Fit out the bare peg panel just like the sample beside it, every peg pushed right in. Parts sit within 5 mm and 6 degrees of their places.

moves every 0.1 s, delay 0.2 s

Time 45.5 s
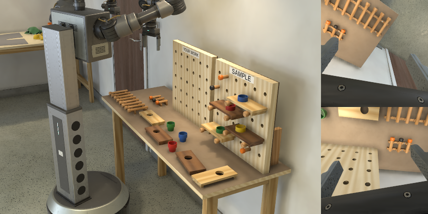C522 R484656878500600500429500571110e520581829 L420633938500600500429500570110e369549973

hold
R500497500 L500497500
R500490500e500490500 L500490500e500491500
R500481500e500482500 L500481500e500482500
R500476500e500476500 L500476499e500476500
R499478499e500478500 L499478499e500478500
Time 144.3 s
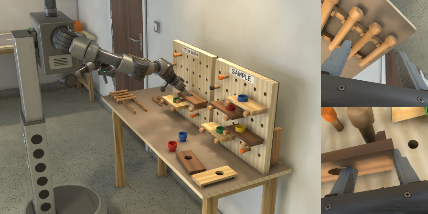C522 R539719840560575529456500590054e470653763 L411737946516597520420500560072e347708885

R500500501
R501502502
R502504502
R502505501499499499500
R501505500e500499503
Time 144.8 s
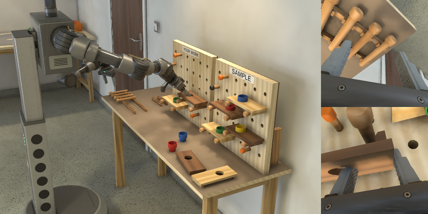C522 R539719840560575529456500590054e469653764 L411737946516597521420500560072e347708886

R500506500e500499502
R499506500
R499506500
R500505500
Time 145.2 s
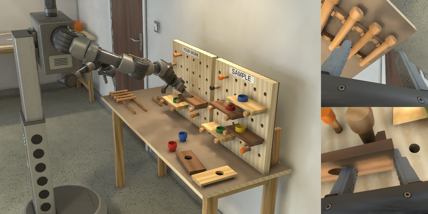C522 R539722841560574529456501590054e469654765 L411737946516597521420500560072e347708886

R500506499
R500505499
hold
R500499500
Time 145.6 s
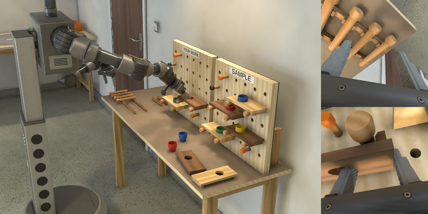C522 R539724841560574529456501590054e469655765 L411737946516597521420500560072e347708886

hold
hold
hold
hold
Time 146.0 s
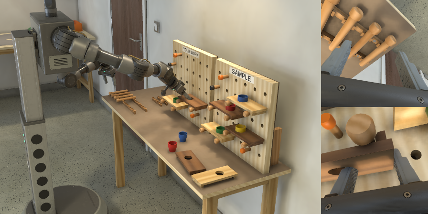C522 R539724841560574529456501590054e469655765 L411737946516597521420500560072e347708886

hold
R500500500500500500516
hold
R499499500
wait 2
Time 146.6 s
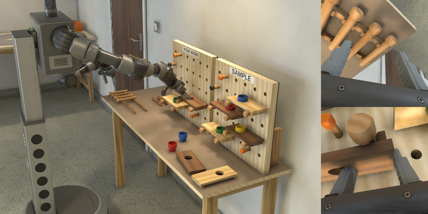C522 R540724841560574529456501590062e469655765 L411737946516597521420500560072e347708886

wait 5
R499499499
R494492496
R487484493
R479474490
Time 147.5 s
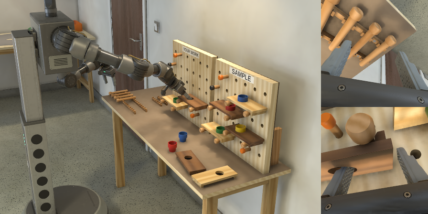C522 R539724840560574529456501590070e469654764 L411737946516597521420500560072e347708886

R472470487
R464473482e502496466
R456479478e499500466
R451485476500501501500e497504468
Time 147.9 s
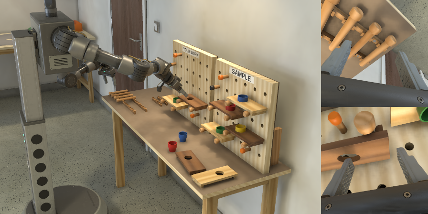C522 R530714836560574529456501590070e470653752 L411737946516597521420500560072e347708886

R452489476e496506474
R463492481e497504483
R475495488
R488498495
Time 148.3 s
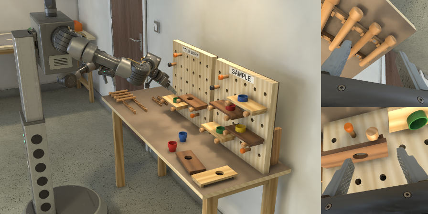C522 R512708827560574529456500590070e469654741 L411737946516597521420500560072e347708886

R496500498500500500500
hold
hold
hold
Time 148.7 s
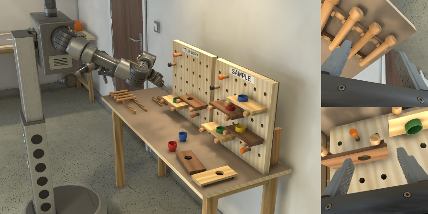C522 R507707825560574529456500590070e468655740 L411737946516597521420500560072e347708886

hold
L500499502501500500500
L502498504502500500500
L503496507504501499500
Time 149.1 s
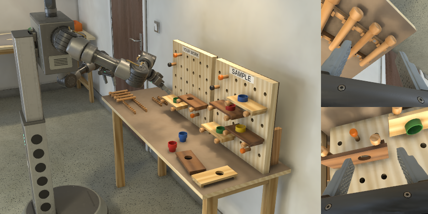C522 R507707825560574529456500590070e468655740 L411737946516597521420500560072e347708886

L504494509505501499500
L504493512506502499500
L506492513508502499500e486497521
L507491514509503499500e481496525
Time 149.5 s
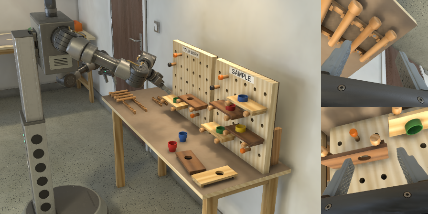C522 R507707825560574529456500590070e468655740 L412736949517595526421497561072e345708890

L507491514510504498500
L508491514511505498500
L508491513512506498500
L507492511512507498500
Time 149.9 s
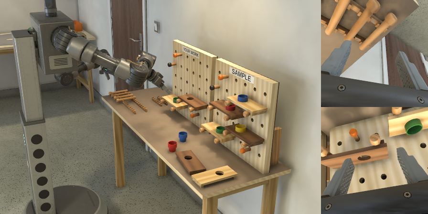C522 R507707825560574529456500590070e468655740 L415732954520591537423491564072e338706901

L507494509512509497500
L506496506513511497500e471482538
L505498502512513497500e469478539
L501502497511515497500e469474538
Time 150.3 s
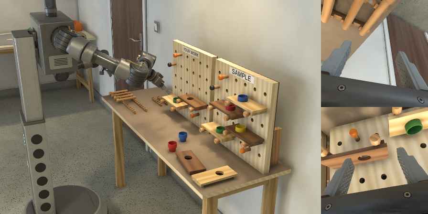C522 R507707825560574529456500590070e468655740 L418729959527583549430482569072e328700916

L497505493510518497500
L491510489508520498500e468466539
L483515485506521499500e468461539
L473519482503521501500e470455538
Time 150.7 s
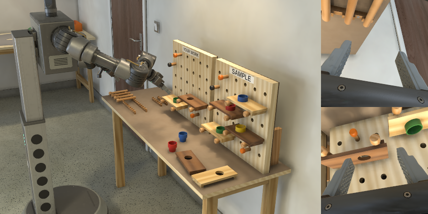C522 R507707825560574529456500590070e468655740 L418730957541573554445473579072e315688931

L462523479500521503500e471450536
L450524480498520505500e473445534
L437524481496519507500e475441532
L424521484493517509500e478436529
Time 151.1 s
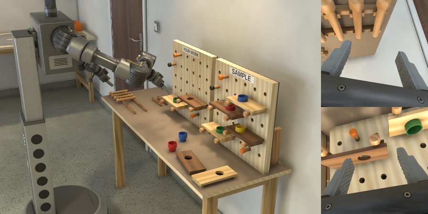C522 R507707825560574529456500590070e468655740 L406738950554572543470469590072e304669946

L414516486491514511500e482433526
L404509489490512512500e485430522
L399499492489509513500e489429517
L395489495488505515500
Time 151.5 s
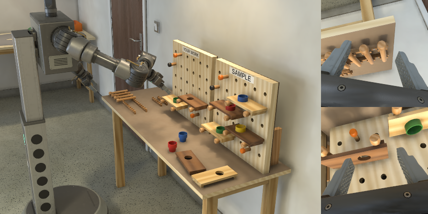C522 R507707825560574529456500590070e468655740 L375746944552582524494475597072e296643956

L393477497488502516500
L395467497488500515500e502427504
L399456498489497515500e504429499
R500500500 L406447498491494515500e507430495
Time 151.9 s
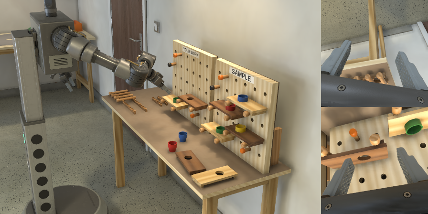C522 R507707825560574529456500590070e468655740 L333740942535593507504491599072e295614960

L414441497492492514500e510434491
L424436495493490513500e513438488
L434433493494489511500
L443432492496488510500
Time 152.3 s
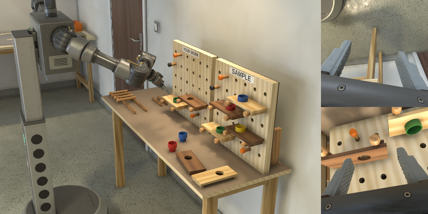C522 R507707825560574529456500590070e468655740 L296719942516599498496503600072e299587957

L452433491497488509500
L461435489498488508500
L469438488499488507500
L476443488500489506500e520464481
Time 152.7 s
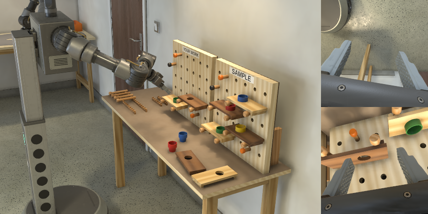C522 R507707825560574529456500590070e468655740 L275692939504600494479507598072e306567950

L483449488501490505500e519470482
L487456489501491504500e517475484
L490462490502492503500e514478484
L493468491501493502500e512482486
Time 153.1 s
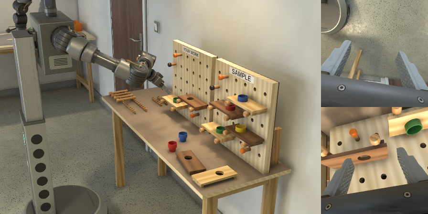C522 R507707825560574529456500590070e468655740 L265669934496600495464504593072e313553942

L496474492501495501500e510486488
L497480494501496501500e508490491
L498487496501497501500
L499494498
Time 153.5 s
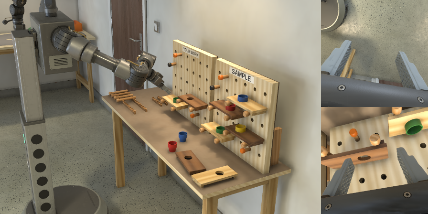C522 R507707825560574529456500590070e468655740 L263657930494600496456501590072e318547937

L500498499
hold
hold
hold
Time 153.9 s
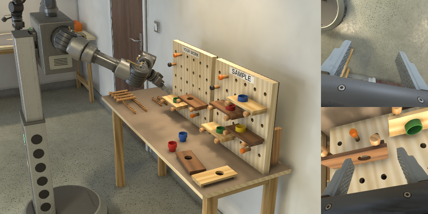C522 R507707825560574529456500590070e468655740 L263654929494600497454500589072e318546936

R500497500e500496500 L500496500e500497500
R500489500e500489500 L500489500e500490500
R500480500e500481501 L500481500e500481500
R500476500e500476501 L499476500e500477500
R499477500e500476500 L499477500e499477500
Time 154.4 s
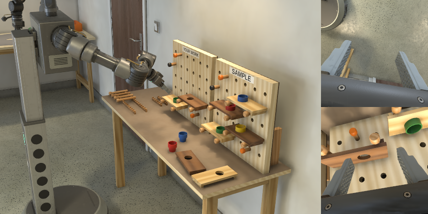C522 R507704825560574529456500590070e469651740 L263651929494600497454500589072e319542936

R500483500e500482500 L500483500e498483501
hold
hold
L500500500
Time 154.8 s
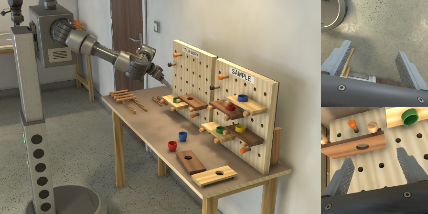C522 R507696825560574529456500590070e468644740 L263643929494600497454500589072e318535936

hold
hold
R499499499
B500500496
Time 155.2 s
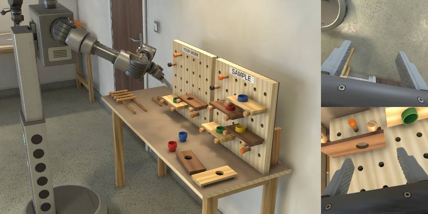C522 R507696825560574529456500590070e469644740 L263643930494600497454500589072e318535936

B501500485
B502500470
R502501498 L502499500 B504500456
L504499499 B505500445
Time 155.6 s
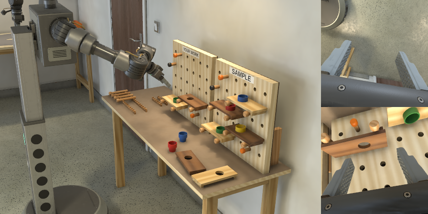C522 R507695820561574527459501591070e466644735 L266644932494600497457500590072e324535937

B505500435
R500500498 L502499499 B505500429
B506500426
R498499499500501500500 B506500426
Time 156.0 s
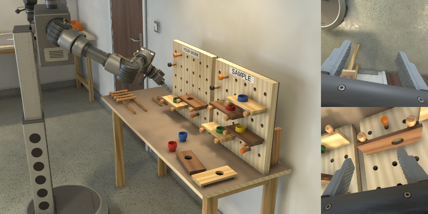C522 R510696792565574516475500597070e453644714 L291644943493600498472500596072e351535939

R500500500 B506500429
B505500436
B504500446
B503500457
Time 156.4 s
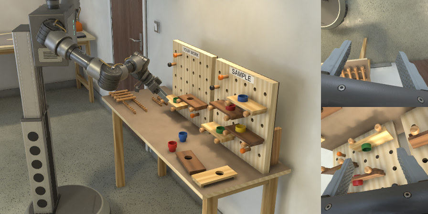C522 R505696757567575502497500600070e434644693 L324643951493600500494500600072e381535934

R499499502 B503500470
L497500501 B502500486
R500499503500499500500 B503500495
B507500494
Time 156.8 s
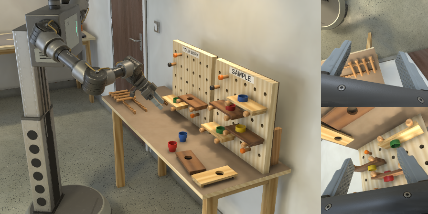C522 R500696739566574494509500600070e424644686 L342643953493600501505500600072e394535930

L500501501 B515500486
B523499477
R504503497 B530499470
B536499464
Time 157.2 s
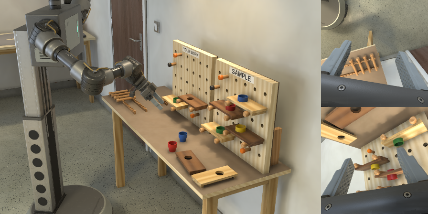C522 R501695735567574493510500599070e425644682 L349644953493600500508500600072e404535928

L504499498 B542498459
R500501499 B548498452
B554497448
B559497445
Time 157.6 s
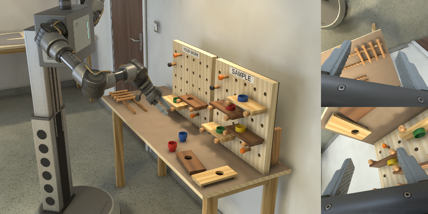C522 R509696714565574485522500598070e426644670 L383644949493600501519500598072e436535917

B563496440
B567496437
L501499498 B570496433
R499500498 B571496433
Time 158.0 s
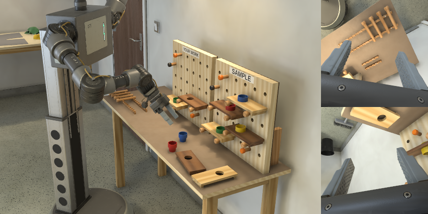C522 R515696683562574474538500592070e426644653 L432644935493600502536500593072e480535894

B572495430
B573495429
B575495429
B573495431
